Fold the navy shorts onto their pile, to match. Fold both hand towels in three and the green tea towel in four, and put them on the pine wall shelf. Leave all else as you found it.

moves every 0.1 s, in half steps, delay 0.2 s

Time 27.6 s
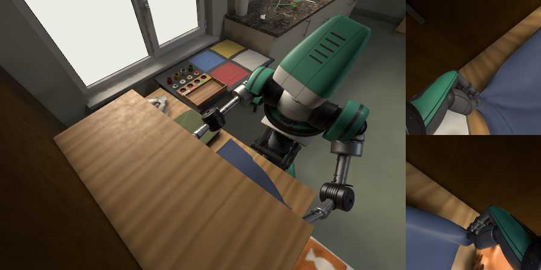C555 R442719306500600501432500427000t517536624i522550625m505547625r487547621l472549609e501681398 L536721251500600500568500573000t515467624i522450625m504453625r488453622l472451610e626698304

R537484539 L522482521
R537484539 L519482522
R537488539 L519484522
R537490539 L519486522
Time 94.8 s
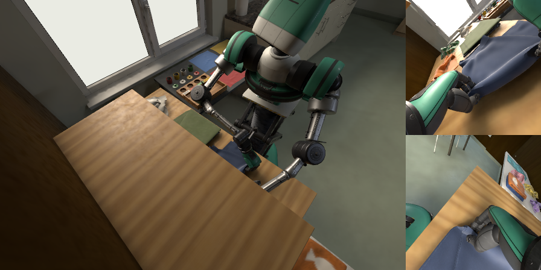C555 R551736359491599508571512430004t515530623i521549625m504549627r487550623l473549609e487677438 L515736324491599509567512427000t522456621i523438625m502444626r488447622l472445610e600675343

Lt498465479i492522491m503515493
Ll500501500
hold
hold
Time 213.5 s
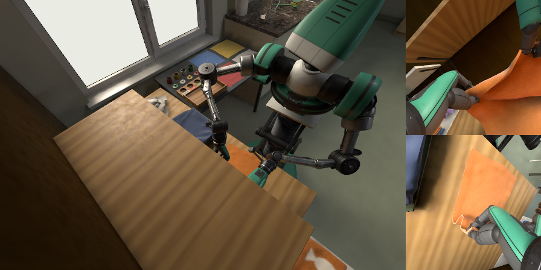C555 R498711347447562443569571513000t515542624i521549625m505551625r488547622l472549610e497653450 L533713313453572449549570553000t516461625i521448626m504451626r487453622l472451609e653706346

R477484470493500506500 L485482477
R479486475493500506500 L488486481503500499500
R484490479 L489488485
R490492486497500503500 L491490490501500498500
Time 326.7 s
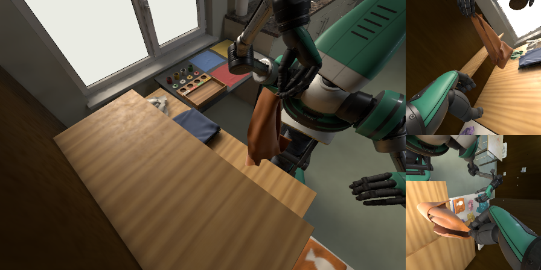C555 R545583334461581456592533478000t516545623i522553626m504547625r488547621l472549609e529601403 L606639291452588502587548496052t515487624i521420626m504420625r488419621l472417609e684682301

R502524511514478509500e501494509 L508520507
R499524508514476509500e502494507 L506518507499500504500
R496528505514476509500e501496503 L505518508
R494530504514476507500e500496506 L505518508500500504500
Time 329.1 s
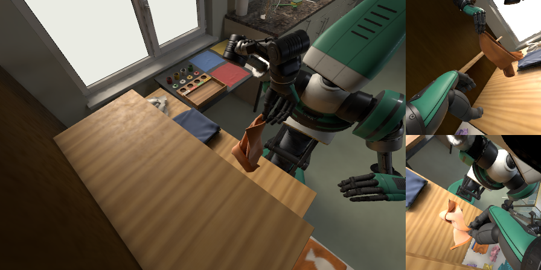C555 R542612339467587463571549551000t515545623i522553626m504547624r488547621l472549609e527599410 L609655297443582503582557496052t515487624i521420626m504420625r488419621l472417609e684702320

L499500502
hold
hold
L500500500
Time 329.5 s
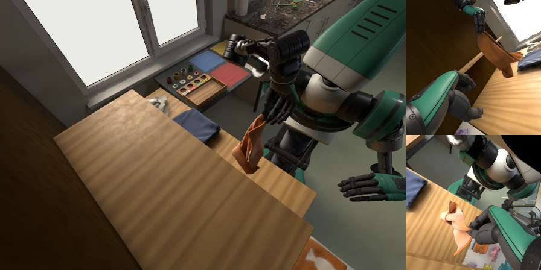C555 R542612339467587463571549551000t515545623i522553626m504547624r488547621l472549609e527599410 L609655297443582503582557496052t515487624i521420626m504420625r488419621l472417609e684702320

hold
hold
hold
hold
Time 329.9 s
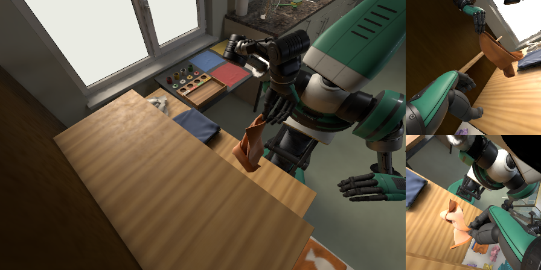C555 R542612339467587463571549551000t515545623i522553626m504547624r488547621l472549609e527599410 L609655297443582503582557496052t515487624i521420626m504420625r488419621l472417609e684702320

hold
hold
hold
hold
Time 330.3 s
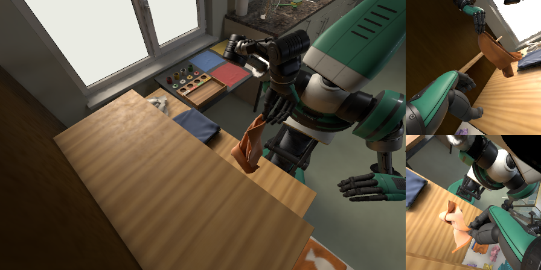C555 R542612339467587463571549551000t515545623i522553626m504547624r488547621l472549609e527599410 L609655297443582503582557496052t515487624i521420626m504420625r488419621l472417609e684702320

hold
hold
hold
hold
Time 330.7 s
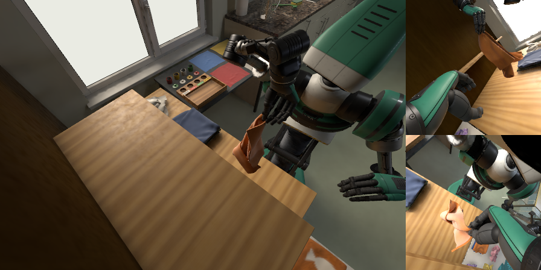C555 R542612339467587463571549551000t515545623i522553626m504547624r488547621l472549609e527599410 L609655297443582503582557496052t515487624i521420626m504420625r488419621l472417609e684702320

hold
hold
hold
hold
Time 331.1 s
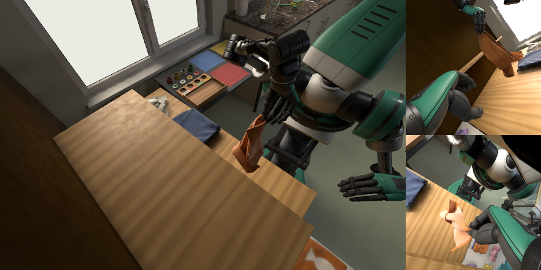C555 R542612339467587463571549551000t515545623i522553626m504547624r488547621l472549609e527599410 L609655297443582503582557496052t515487624i521420626m504420625r488419621l472417609e684702320

hold
hold
hold
hold
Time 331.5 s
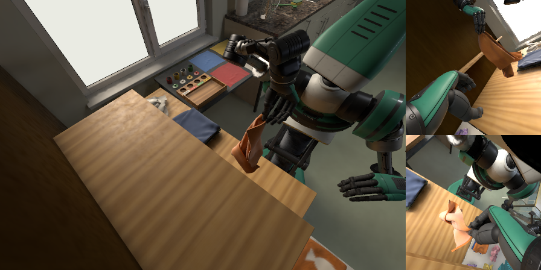C555 R542612339467587463571549551000t515545623i522553626m504547624r488547621l472549609e527599410 L609655297443582503582557496052t515487624i521420626m504420625r488419621l472417609e684702320

hold
hold
hold
hold
hold
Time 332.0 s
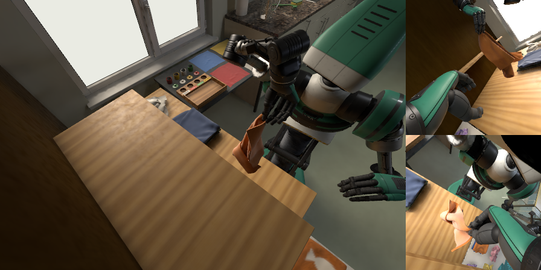C555 R542612339467587463571549551000t515545623i522553626m504547624r488547621l472549609e527599410 L609655297443582503582557496052t515487624i521420626m504420625r488419621l472417609e684702320

hold
hold
hold
hold
hold
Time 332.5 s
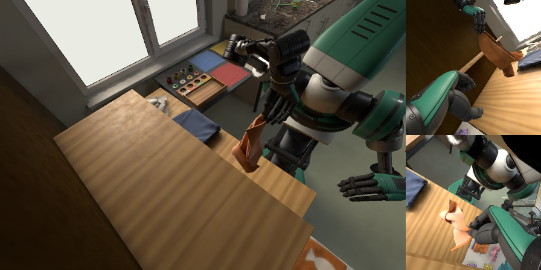C555 R542612339467587463571549551000t515545623i522553626m504547624r488547621l472549609e527599410 L609655297443582503582557496052t515487624i521420626m504420625r488419621l472417609e684702320

hold
hold
hold
hold
hold
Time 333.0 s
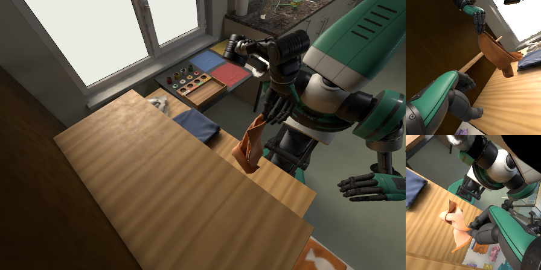C555 R542612339467587463571549551000t515545623i522553626m504547624r488547621l472549609e527599410 L609655297443582503582557496052t515487624i521420626m504420625r488419621l472417609e684702320

hold
hold
hold
hold
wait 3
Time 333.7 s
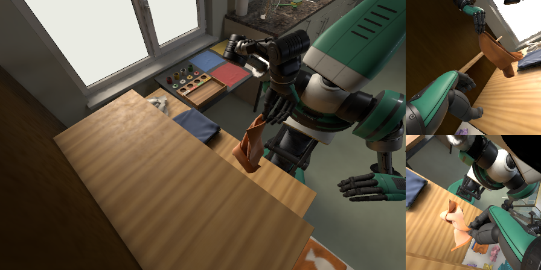C555 R542612339467587463571549551000t515545623i522553626m504547624r488547621l472549609e527599410 L609655297443582503582557496052t515487624i521420626m504420625r488419621l472417609e684702320

hold
L494502498504502500500t500499500i500501500r500503500l500503500
R499500502499496502500 L488504498509502499500t501493500i500504500m500502500
R499498502500494500500e502496505 L480506497513502499500t500498500i500502500r500502500l500501500
R499498502500492500500e504494506 L474506497518504498500t500493500i500504500m500502500l500501500
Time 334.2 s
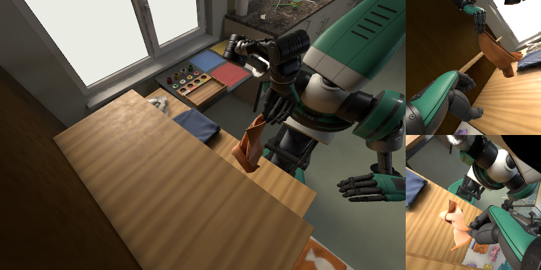C555 R542612339467587463570549552000t515545623i522553626m504547624r488547621l472549609e527599410 L607655297443582506582557498047t515484624i521422626m504420625r488421621l472420609e684702320

R499498504500492500500e504492506 L468508494523504496500t500501500i500499500
R499498504500490500500e502494507 L463510495526506495500i500499500m500501500
R499496504500490500500e504492506 L463510497526506495500i500499500
R500496504500490500500e504494506 L463510497526504495500
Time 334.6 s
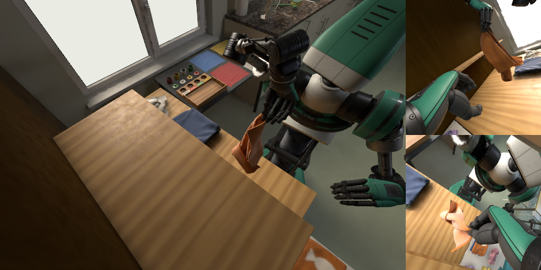C555 R541612340469587461567549556000t516545623i522553626m504547624r488547621l472549609e527598412 L602657297446582520584555503045t515483624i521423626m504422625r488421621l472420609e682701317

R500498504500488500500e504494506 L463510497526504495500
R500496504500488500500 L463510497526504495500
R500498504500490500500e504492506 L464510499526506495500
R500498504500490500500e504492506 L463510501527506495500
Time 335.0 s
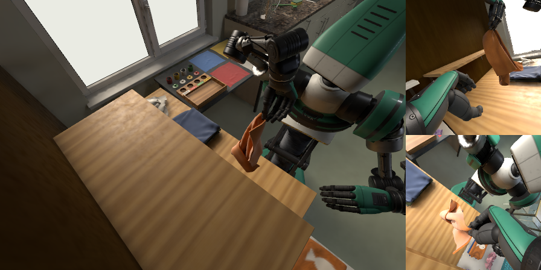C555 R542611340472587459563549561000t516546623i522553627m504547624r488547621l472549609e528597413 L594659297450579536586550510046t515484624i521423626m504422625r488421621l472420609e678699314

R500496504500490500500e506492507 L465510502527504495500
R500496504500490500500e504492506 L465510502526504495500
R499496504500490500500e504492506 L467512503526504495500
R499496504500488500500e505492508 L466510504526506495500
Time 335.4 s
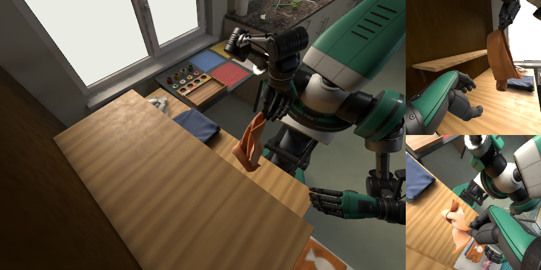C555 R542611341475587457558549565000t516546623i522553627m504547624r488547621l472549609e529595414 L586662298456571554589543516046t515484624i521423626m504422625r488421621l472420609e673699312

R500498504500488500500 L467512507526506495500
R500498504500490500500e506494507 L467508507526504495500
R500496504500490500500e505492508 L469508508527504495500
R500496506500490500500e505492508 L471510510527504495500
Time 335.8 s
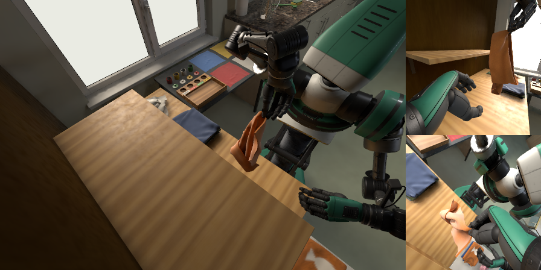C555 R542611342478587455553549569000t516546623i522553627m504547624r488547621l472549609e530594415 L581663299460563567591537519046t515484624i521423626m504422625r488421621l472420609e668699312

R500496506500488500500e505492508 L470508512526504495500
R498496506500488500500 L472510513526506495500
R499496504500488500500e508490507 L472508513526506495500
R499496504500486500500 L473510515526504495500
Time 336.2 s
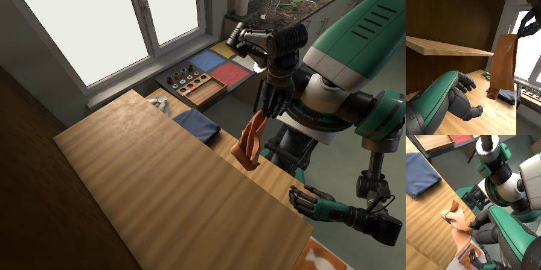C555 R542610343482587454548549573000t516546623i523553627m504547624r488547621l472549609e531592417 L575665302465551579593530523046t515484624i521423626m504422625r488421621l472420609e663700313

R500496504500484500500e511488511 L473508515526504495500
R500496506500484500500e511488511 L474510518527506495500
R500496506500484500500e513486511 L474510518527506495500
R500496506500484500500e512490509 L474510518526504495500
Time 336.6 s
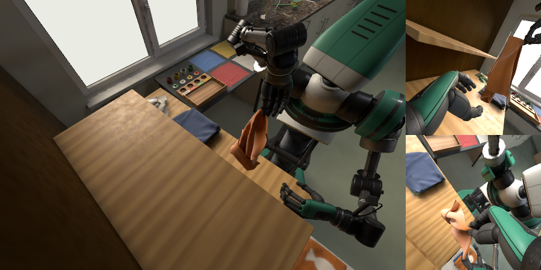C555 R541609343487587452540549578000t516546623i523553627m504548625r488547621l472549609e533590419 L569666305469536588595522524046t515484624i521423626m504422625r488421621l472420609e659702315

R500496506500484500500e512490509 L472510517526504495500
R498496506500484500500e512490509 L471508519526506493500
R499494504500484500500e512488509 L473506520528506493500
R500496504500482500500e512488509 L473508520526504495500
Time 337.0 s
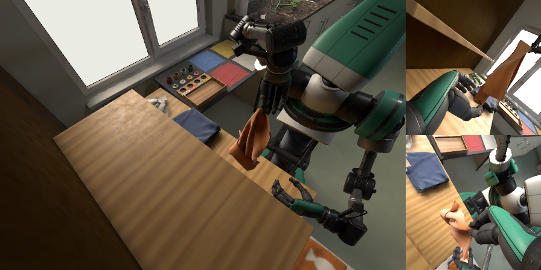C555 R541609345492587451531549582000t516546623i523554627m504548625r488547621l472549609e535588421 L564668309474520594596513524046t515484624i521423626m504422625r488421621l472420609e654704317

R500496506500482500500e512488509 L473508520526504495500
R500496506500484500500e514490509 L475508522526504495500
R498494506500486500500e512492507 L475506521524504494500
R499496504500488500500e511492506 L478506518521504495500e495504507
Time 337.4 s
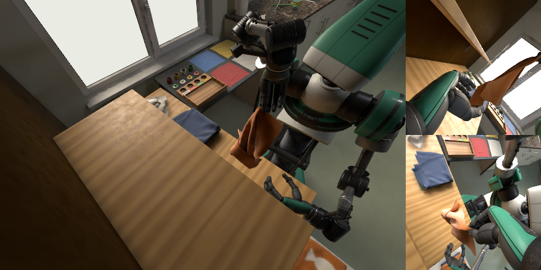C555 R541608346499587450520549585000t516546623i523554627m504548625r488547621l472549609e537586422 L558669314478501598597504522046t515484624i521423626m504422625r488421621l472420609e651705321

R499496504500490500500 L484504513516504497500e505500498
R501498503500492500500e507496505 L490504509511502498500e508498495
hold
L499498502
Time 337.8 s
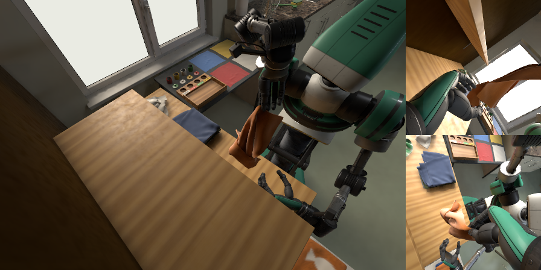C555 R541607346502587450514549586000t516547623i523554627m504548625r488547621l472549609e539585423 L555669316480491598598500520046t515484624i521423626m504422625r488421621l472420609e651706322

hold
hold
hold
hold
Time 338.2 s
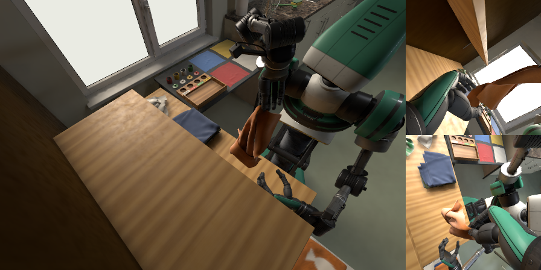C555 R541607346502587450514549586000t516547623i523554627m504548625r488547621l472549609e539584423 L555669317480491598598500520046t515484624i521423626m504422625r488421621l472420609e651706322

hold
hold
hold
hold
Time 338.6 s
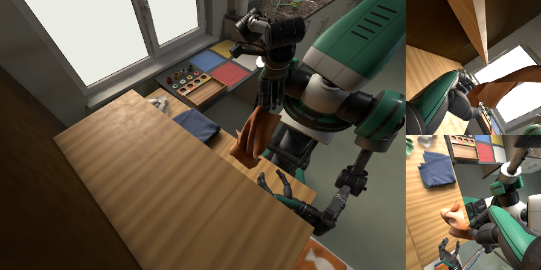C555 R541607346502587450514549586000t516547623i523554627m504548625r488547621l472549609e539584423 L555669317480491598598500520046t515484624i521423626m504422625r488421621l472420609e651706322

hold
hold
hold
hold
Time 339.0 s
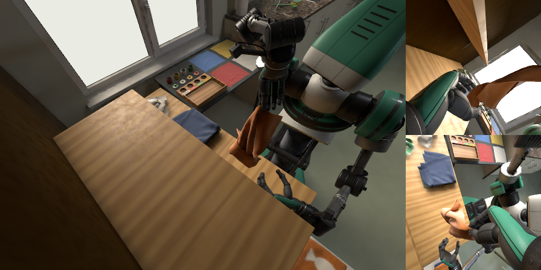C555 R541607346502587450514549586000t516547623i523554627m504548625r488547621l472549609e539584423 L555669317480491598598500520046t515484624i521423626m504422625r488421621l472420609e651706322

hold
hold
hold
hold
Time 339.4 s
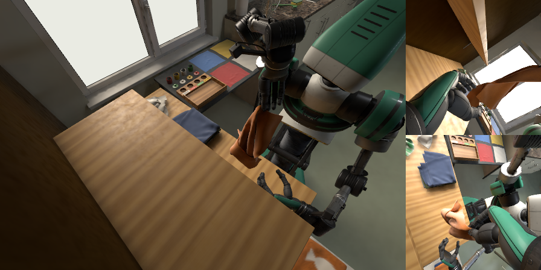C555 R541607346502587450514549586000t516547623i523554627m504548625r488547621l472549609e539584423 L555669317480491598598500520046t515484624i521423626m504422625r488421621l472420609e651706322

hold
hold
hold
hold
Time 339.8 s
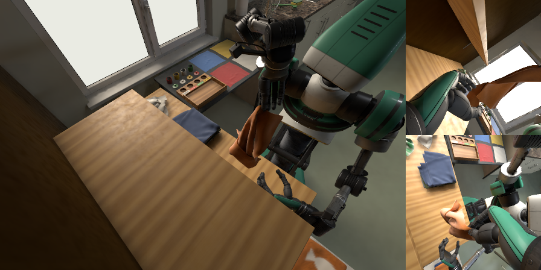C555 R541607346502587450514549586000t516547623i523554627m504548625r488547621l472549609e539584423 L555669317480491598598500520046t515484624i521423626m504422625r488421621l472420609e651706322

hold
hold
hold
hold
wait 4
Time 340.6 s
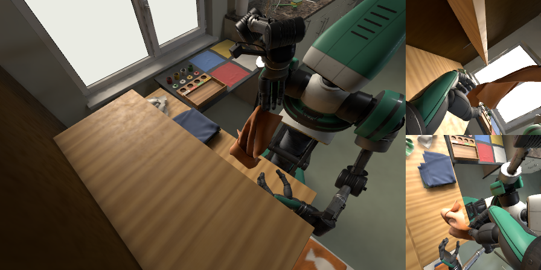C555 R541607346502587450514549586000t516547623i523554627m504548625r488547621l472549609e539584423 L555669317480491598598500520046t515484624i521423626m504422625r488421621l472420609e651706322

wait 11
L493500502502502501500t500499500i500502500m500501500r500501500
L487500501504504501500i500501500r500505500l500504500
L478500502504508501500t501489499i500506499m500503500
L473500505506510500500t500498500i500503500m500502500r500501500l500501500e474482484
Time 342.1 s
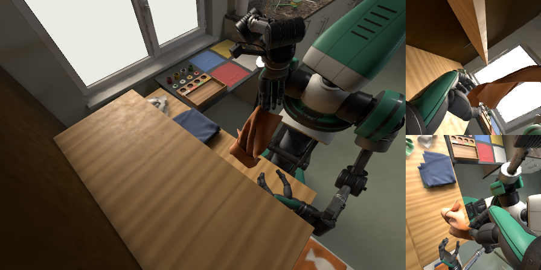C555 R541607346502587450514549586000t516547623i523554627m504548625r488547621l472549609e539584423 L554669317481490598598500519046t515484624i521423626m504423625r488422621l472420609e649705322

L467500507506514500500t500494499i500504499r500501500l500501500e474476478
L467500509508514501500t501484496i500510498m500506498e475472476
L467500513508514501500t500498500i500502500m500501500e472474479
L470500517508514501500t500492499i500504500m500503500e475476482
